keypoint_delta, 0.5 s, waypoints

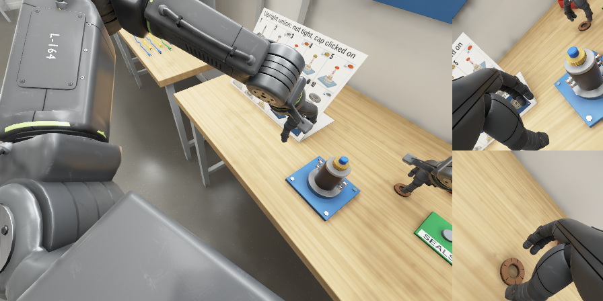R 501 479 246, -1 100 -1, 74 1 67, 53, tips 13 6 105, 19 72 105, 5 73 105, -8 34 56, -18 33 50. L 162 347 308, 0 100 0, -85 0 -53, 47, tips 13 -9 105, 20 -69 105, 6 -69 105, -8 -34 55, -18 -33 50. Base. Camera 528, 0 80 60, 100 0 0

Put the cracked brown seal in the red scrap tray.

R509506499503501507500499498t500500500i500500500m500500500r500500500l500500500 L500500500496500497503500502t501500500i500500500m500500500r500500500l500500499
